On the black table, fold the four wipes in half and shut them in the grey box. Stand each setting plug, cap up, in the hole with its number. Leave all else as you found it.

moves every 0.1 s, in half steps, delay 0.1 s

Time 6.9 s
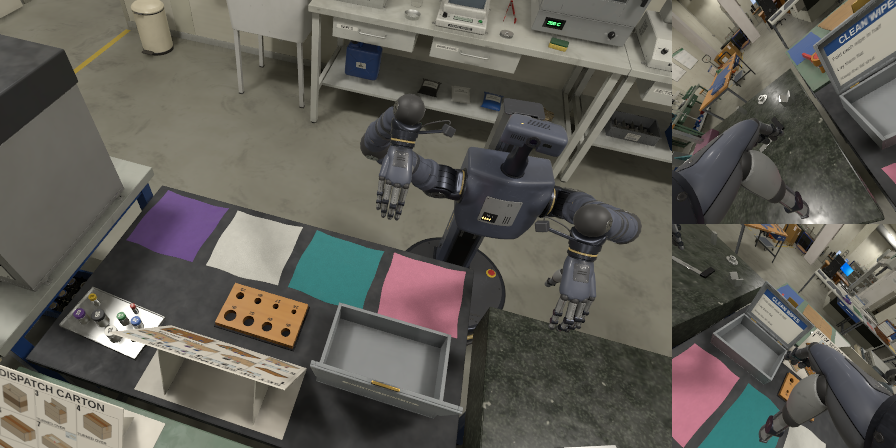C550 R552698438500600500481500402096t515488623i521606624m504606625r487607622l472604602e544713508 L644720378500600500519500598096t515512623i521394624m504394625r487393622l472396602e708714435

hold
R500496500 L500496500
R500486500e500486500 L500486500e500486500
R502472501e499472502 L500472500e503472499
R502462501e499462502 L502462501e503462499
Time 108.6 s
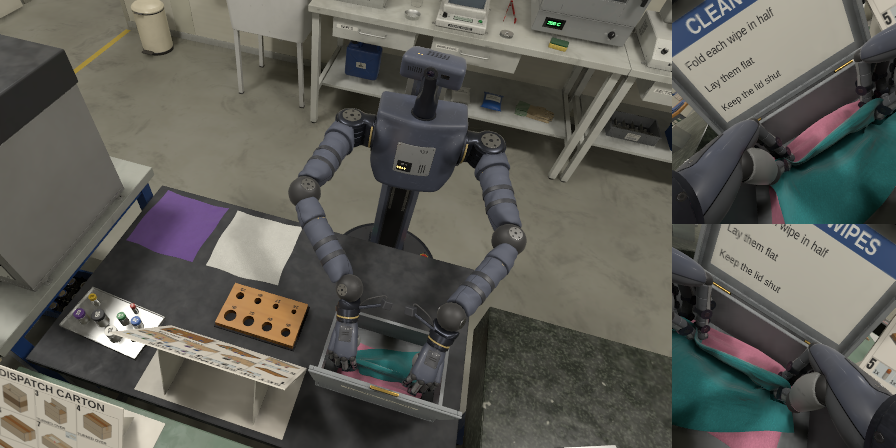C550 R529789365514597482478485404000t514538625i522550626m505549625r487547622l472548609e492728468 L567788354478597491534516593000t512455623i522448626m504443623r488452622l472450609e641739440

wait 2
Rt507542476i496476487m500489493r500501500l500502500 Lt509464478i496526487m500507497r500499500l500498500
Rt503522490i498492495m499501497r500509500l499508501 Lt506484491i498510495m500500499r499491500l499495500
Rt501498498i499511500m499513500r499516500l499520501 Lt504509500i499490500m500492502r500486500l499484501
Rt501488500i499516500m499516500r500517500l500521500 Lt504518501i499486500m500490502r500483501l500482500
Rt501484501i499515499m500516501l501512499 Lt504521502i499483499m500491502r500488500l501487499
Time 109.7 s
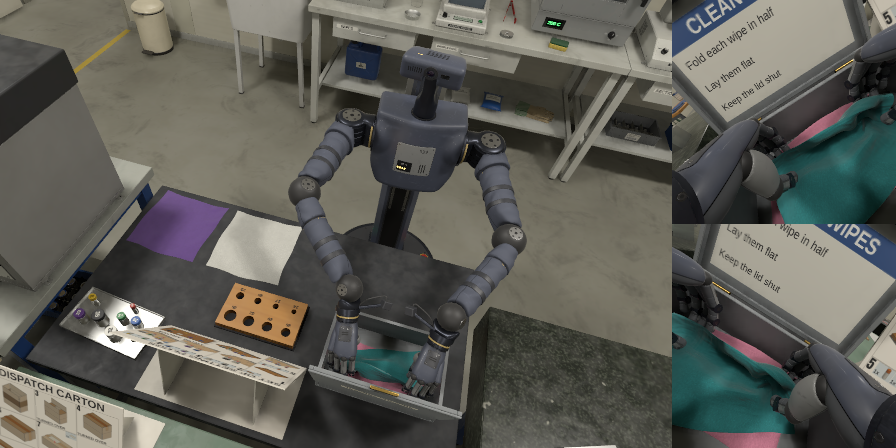C550 R529789365514597482478485404029t515525624i521569625m504569625r488567622l472569609e492728468 L567788354478597491534516593028t515475624i521432625m504432625r487432622l472430609e641739440

Ri500499500 Lt500495500m500501500r500505500l500504500
Lt501488498i500504499m500503499
Lt501482495i500508498m500505498l500504500
L497500501t499504501i500499500m500499500r500496500l500497500
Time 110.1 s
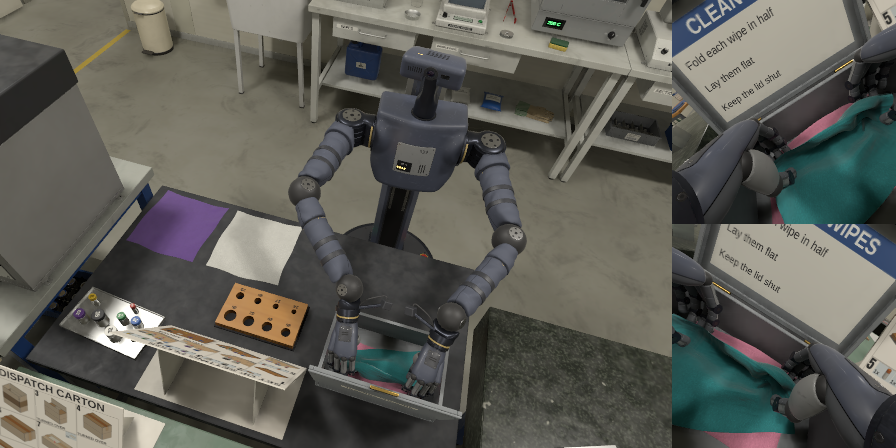C550 R529789365514597482478485404026t515526624i521568625m504567625r488567622l473570609e492728468 L567788354478597491534516593017t516467623i521435625m504434625r487436622l472434609e641739440

hold
Lt499512503r500496500
Li500499501
hold
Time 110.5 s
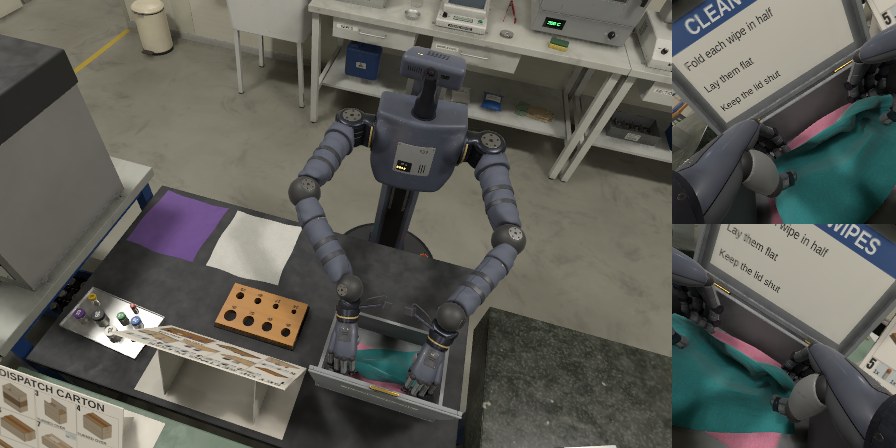C550 R529789365514597482478485404026t515526624i521568625m504567625r488567622l473570609e492728468 L567788354478597491534516593026t515473624i521432625m504433625r487432622l472430609e640739440

hold
R498494499 L500494500
R499486497497500501500 L499488497
R499480495 L500482496497500501500
R499478497 L498478496
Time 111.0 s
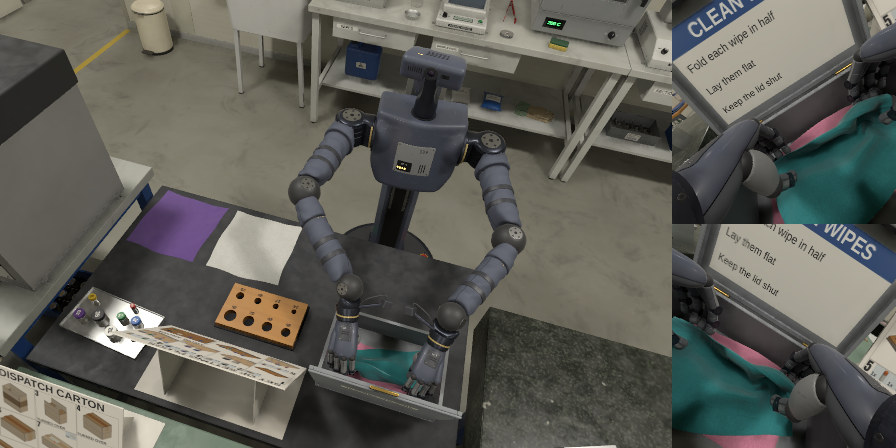C550 R529787364513597480478484404026t515526624i521568625m504567625r488567622l473570609e492727468 L567787353478597491534516593026t515473624i521433626m504433625r487432622l472430609e640738439

R499476497498500499500 L499476495
R499476495 L498476496
R499476495 L498476496
R500476496 L499474497
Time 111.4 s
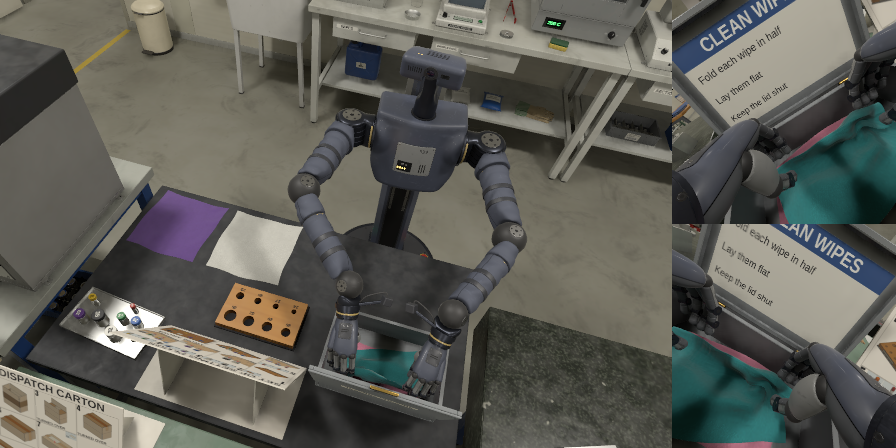C550 R528782363514597480478483404026t515526624i521568625m504567625r488567622l473570609e492725468 L567782352478597490534517593026t515473624i521433626m504433625r487432622l472430609e640736439

R499476497 L500474496
R499476497 L499476497
R499474497 L499476497
R499476497 L499476497e498482499
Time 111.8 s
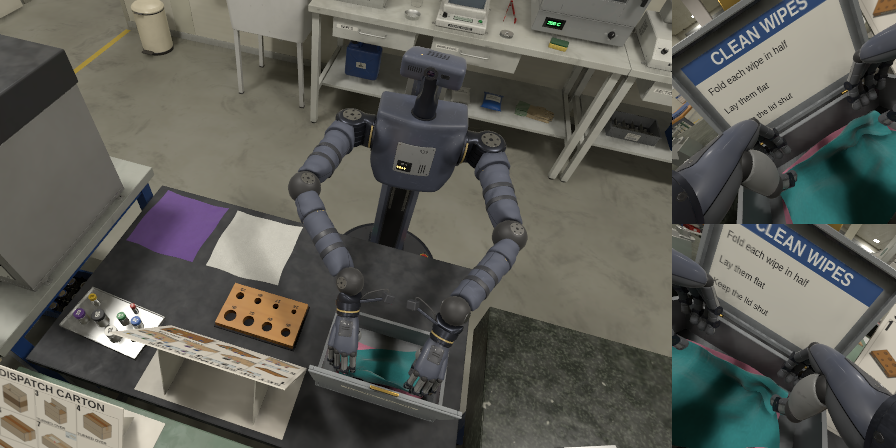C550 R528776363514597480478483404026t515526624i521568625m504567625r488567622l473570609e492723468 L566776352478597490534517593026t515473624i521433626m504433625r487432622l472430609e639734439

R499480497 L499480497
R500486500 L501484498
R500492500 L500492500
hold
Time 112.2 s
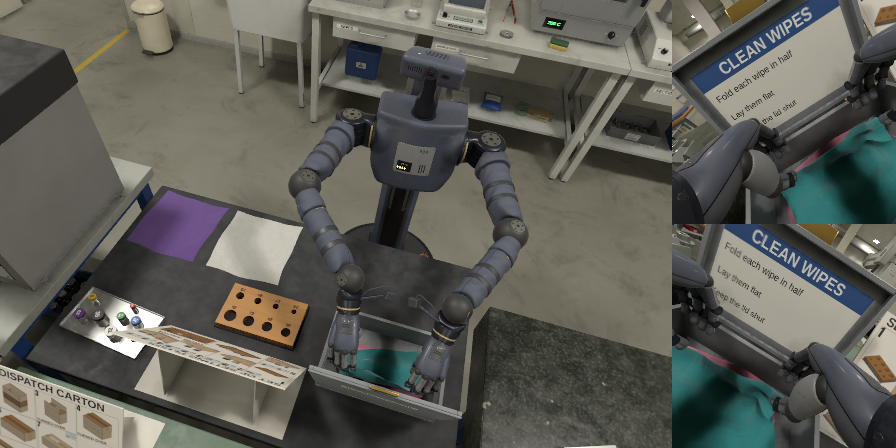C550 R528773362514597480478483404026t515526624i521568625m504567625r488567622l473570609e492721468 L566772351478597490534517593026t515473624i521433626m504433625r487432622l472430609e639731439

hold
hold
R501504503502500501500i500499500 L501504503m500501500r500501500
R503510506503500502500i500501500r500499500l500499500 L500510507503500499500t500499500i500501500m500499500l500501500
R504516509504500500500t500507498i500497499m500498499 L503518511505500496500m500501500
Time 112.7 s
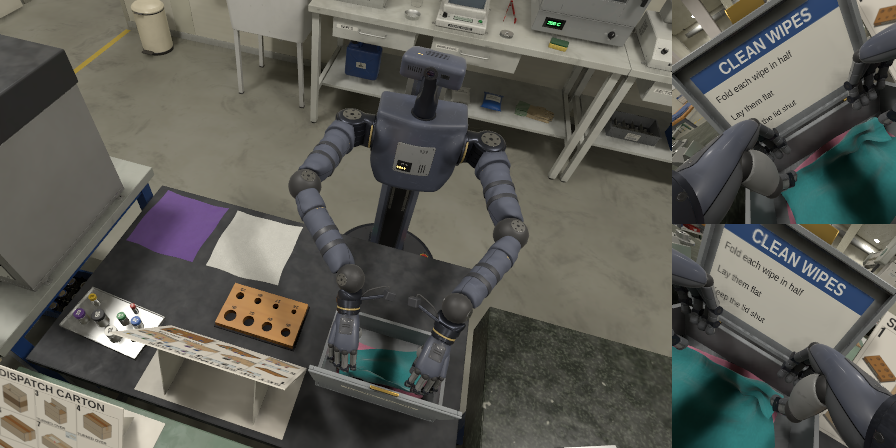C550 R528773363513597480478484404026t515526624i521567625m504567625r488567622l473570609e492720468 L566773352478597491534517593025t515473624i521433626m504433625r487432622l472430609e639731439

R505520512507500500500t500502500i500498500m500498500r500498500l500498500 L503520511506502497500i500501500m500499500r500502500l501502500
R502524513507500500500t501511497i500495499m500497499r500499500 L503522511506502497500t501494499i500504499m500502500
R503524511507498500500t500499501i500499501m500498501r500499500l500498500 L503524511505500496500t500498500i500502500m500503500r500502500l500502500
R504524509507498500500t500505499i500498500m500499500r500499500 L503524511505500496500t501492498i500505499m500502500l500501500
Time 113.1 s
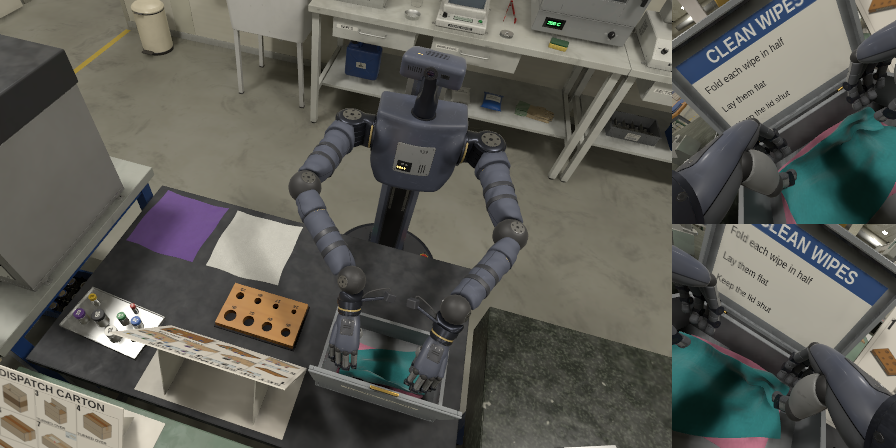C550 R529778365513598485478488403016t516533623i521564625m504565624r488566622l472568609e492722468 L567778354481598495535512593020t515470624i521436625m504433625r487434622l473432609e639733439

R503524506t501513496i500493498m500496499r500498500 L502524508504502498500t500501500i500501500m500502500r500502500l500501500
R501524505504500500500t500502500i500498500m500499500l500499500 L501524505504502498500t500495499i500503499r500501500l500501500
R501524503t501508498i500494499m500496499 L501524503504500498500t499503501i500498500
R502524501503500499500t499489503i500504501m500501501 L499524502503500499500t500495499i500503499
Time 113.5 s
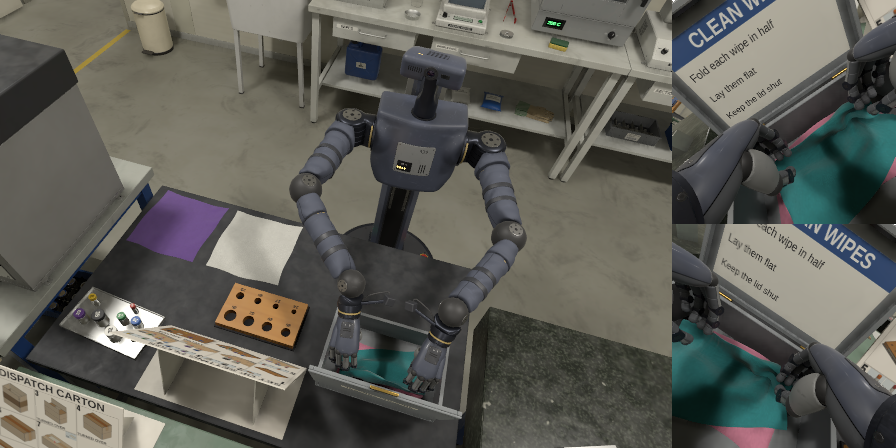C550 R530783367513598489479492403007t516539622i521560624m504562625r488564622l472566609e493724468 L567783356483598498536508593014t515467623i521439625m504436625r487436622l472434609e639735439

R500526500503498499500 L500526500503500499500t500503501i500498501
R500524500503498499500 L500524500t500503501
R502524501 L500522500503500499500
R500520500 L500520500
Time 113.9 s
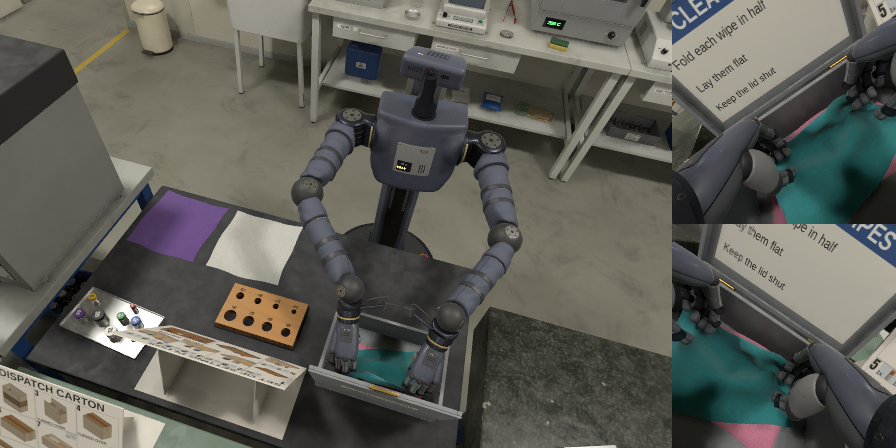C550 R530789367514599491479494402018t515531624i521563625m504563625r488564622l472566609e494727467 L567789356483599500536506593017t515469624i521437625m504436625r487436622l472434609e637737439

R500514500 L500516500
hold
hold
R500502500m500501500
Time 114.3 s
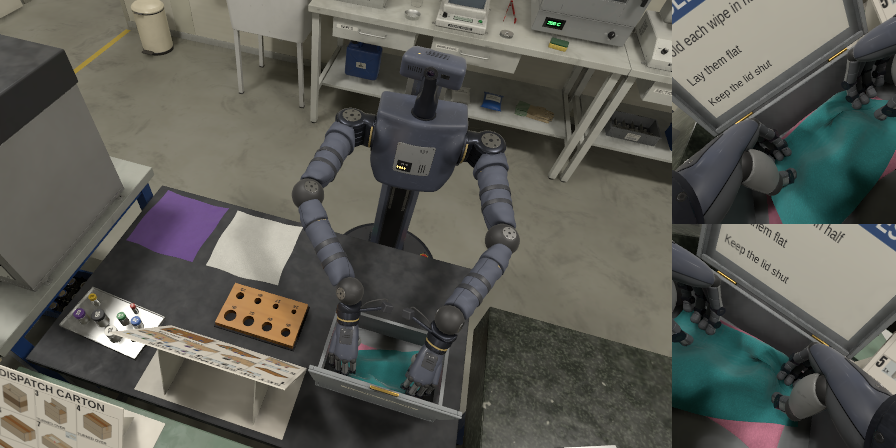C550 R530791367514599491479494402018t515530624i521563625m504563625r488564622l472566609e494729467 L567791356484599501536505593018t515470625i521437626m504436625r487436622l472434609e636739440

hold
Ri501500500
Rt500492501i501509501m500510501r500509500l500508500 Lt500508500i500493500m500493500r500492500l500493500
Rt500483500i501520500m500521500r500515500l500516500 Lt500516500i500484500m500485500r501485500l500485500
Rt500484500i500523500m500524499l500514500 Lt500517500i500484500m500484500r501482500
Ri500518499m500519499r500510500l501508500 Lt500515499r501480499l501491500
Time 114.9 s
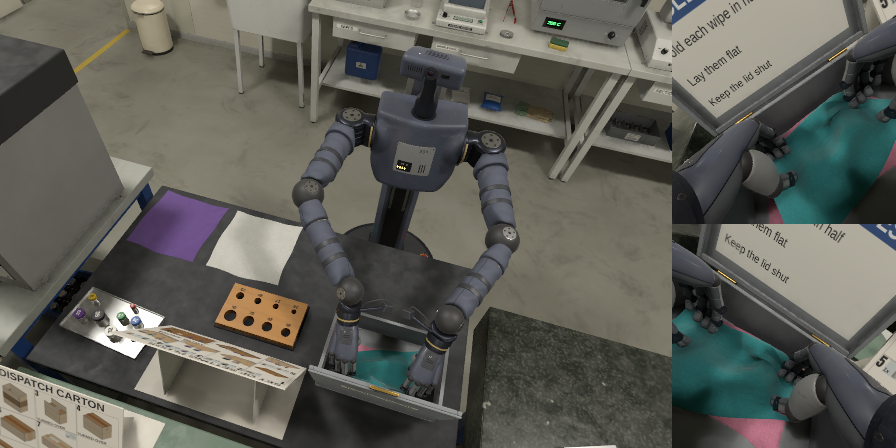C550 R530791367514599491479494402035t515523625i522572626m504572625r488572622l472574609e495729467 L567791356484599501536505593032t515476625i521430626m504429625r488429621l472427610e636739440

Ri499504500m500511499l500504500 Lt500507499r500490499l500495500
Ri499496500m500497501 Lt500501500r499500500
Ri500494500m500492501 Lr499505501
Ri500496500 Li500499500
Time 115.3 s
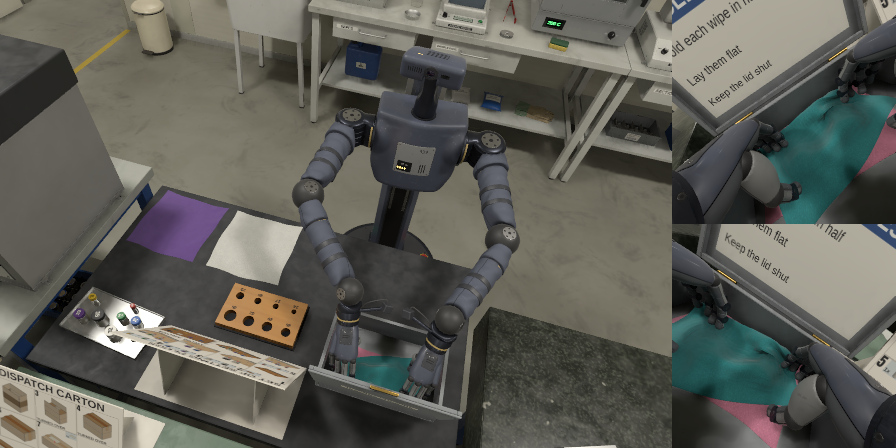C550 R530791367514599491479494402060t515513624i521586625m504590624r488581622l472583609e495729467 L567791356484599501536505593055t515489624i521419626m504419625r488413621l472416609e636739440

Ri500498500m500496500 Lr500502500
Rm500498500
Rm500498500
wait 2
Rm500499500
hold
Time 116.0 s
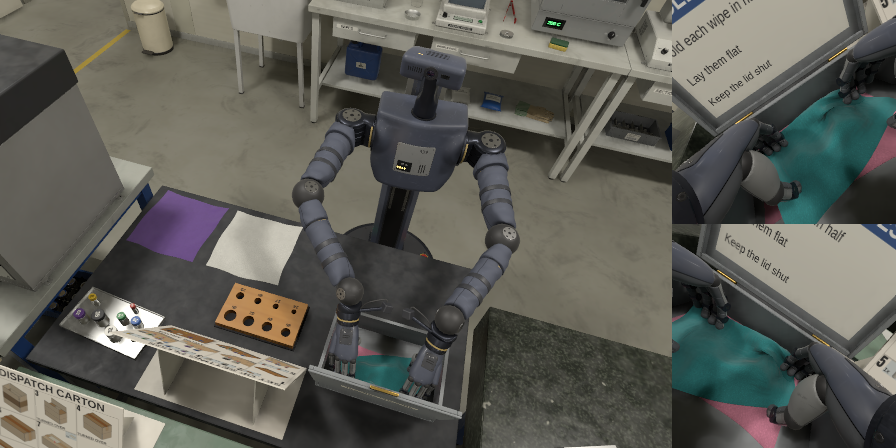C550 R530791367514599491479494402054t515512624i521582625m504581625r488582622l472584609e495729467 L567791356484599501536505593054t515488624i521419626m504419625r487418621l472416609e636739440

hold
R499490502 L500490500
R499478502m500501500 L500478500
R500468500 L502468501
R502462501 L501462503e507474495
R501458503 L501460503
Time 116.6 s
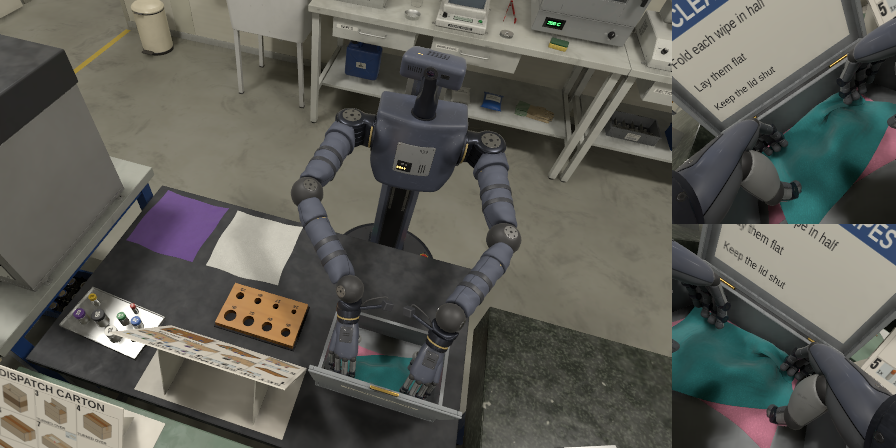C550 R530787367514599491479494402054t515512624i521582625m504581625r488582622l472584609e494727467 L567787356483599501536505593054t515488624i521419626m504419625r487418621l472416609e637737439

R501458503 L501458503
R501458503 L501458503
R501460505 L501458505
R499460509 L501462510
